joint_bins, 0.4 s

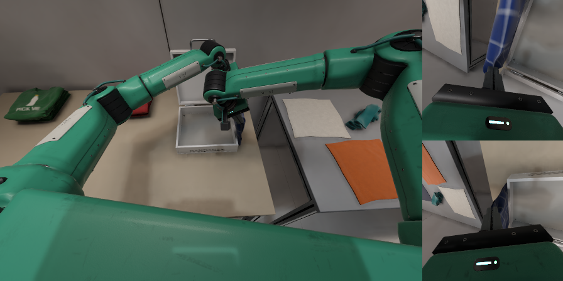R joints 97 10 -109 99 -102 96 -104, 566 -40 996, 26 -42 -87, -16 87 -47, 2. L joints 71 18 -68 74 -106 70 -117, 735 -7 997, 23 -44 -87, -16 87 -47, 2. Torso joints 692. Base. Head 8 55. Camera 128 10 1472, 56 8 -82, 14 -99 0

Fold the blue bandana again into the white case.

119 104 126 109 128 131 134 0 117 148 131 141 132 119 119 3 128 128 128 128 128 128
